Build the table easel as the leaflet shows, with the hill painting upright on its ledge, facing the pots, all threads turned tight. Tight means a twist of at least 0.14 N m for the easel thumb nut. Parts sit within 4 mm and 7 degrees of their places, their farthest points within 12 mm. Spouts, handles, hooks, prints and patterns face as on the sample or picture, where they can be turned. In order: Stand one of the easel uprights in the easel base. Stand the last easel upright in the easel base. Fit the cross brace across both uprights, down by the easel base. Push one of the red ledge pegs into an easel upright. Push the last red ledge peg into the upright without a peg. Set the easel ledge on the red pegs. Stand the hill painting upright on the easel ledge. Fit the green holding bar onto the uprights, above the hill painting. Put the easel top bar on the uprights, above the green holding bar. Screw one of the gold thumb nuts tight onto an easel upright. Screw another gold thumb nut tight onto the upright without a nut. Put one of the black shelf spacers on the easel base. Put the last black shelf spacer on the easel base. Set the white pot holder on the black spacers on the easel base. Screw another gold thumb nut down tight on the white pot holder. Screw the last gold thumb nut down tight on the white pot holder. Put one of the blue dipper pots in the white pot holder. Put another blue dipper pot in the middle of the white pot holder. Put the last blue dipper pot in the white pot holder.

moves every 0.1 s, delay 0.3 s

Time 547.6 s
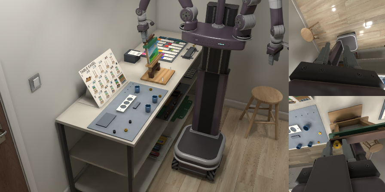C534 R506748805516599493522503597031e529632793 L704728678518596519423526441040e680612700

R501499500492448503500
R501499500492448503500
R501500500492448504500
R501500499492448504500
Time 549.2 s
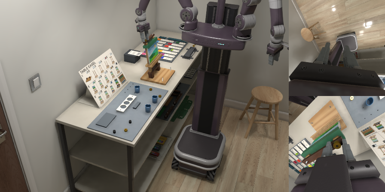C534 R506748805516598493427507432031e529632793 L704728678518596519423526441040e680612700

R501500500501504500500
R501500500503523499490
R500500500507543497500
R500500499508552496500
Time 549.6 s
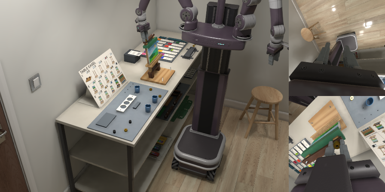C534 R506748805516598493426508434020e529632793 L704728678518596519423526441040e680612700

R501500499508554496500
R501500499508554496500
R501500499508554496500
R501500500508554496500
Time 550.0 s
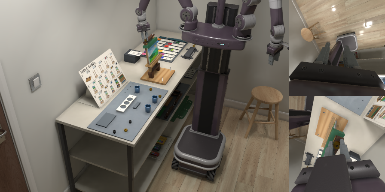C534 R506748805516598493401516499019e529632793 L704728678518596519423526441040e680612700

R501500500508554496500
R500500499508554496500
R500500499509555496500
R501499499508555496500
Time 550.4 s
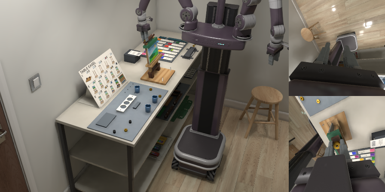C534 R506748805516598493433516572019e529632793 L704728678518596519423526441040e680612700

R501499499508554497500
R501500499508554496500
R500500499508554496500
R501500499508554497500
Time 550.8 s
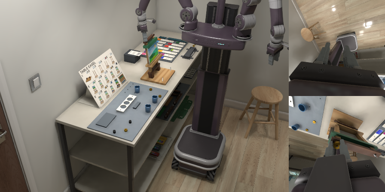C534 R506748805516598494507505600019e529632793 L704728678518596519423526441040e680612700

R501500499508555497500
R500500499508555496500
R500500499508553496500
R500500500506543497500
